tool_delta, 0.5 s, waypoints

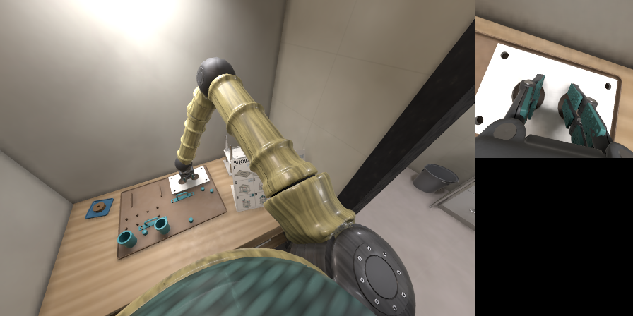R -319 787 665, -18 91 38, 90 0 44, 45. Base. Head -36 43. Camera 828, 0 68 73, 100 0 0

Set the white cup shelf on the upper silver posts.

R502500496500500500467 B500500500 E501500
